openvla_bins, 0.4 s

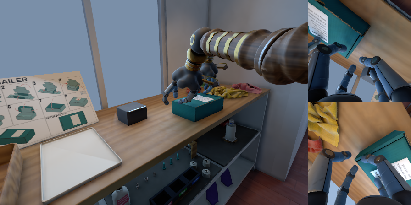R 294 -79 872, 1 83 56, -73 39 -56, 115, tips 0 -48 179, 23 -2 180, 0 87 170, -19 0 179. L 120 -14 672, -15 68 72, 37 72 -59, 20, tips 0 10 179, 65 0 179, 0 -29 180, -64 0 179. Base. Camera 305, -6 -95 -30

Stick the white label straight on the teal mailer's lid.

125 121 123 136 129 119 151 128 128 128 128 128 128 128 128 128 128 128 128 127 146 133 128 128 128 26 128 128 128 128 128 128 128 128 128 128 128 128 128 128 128
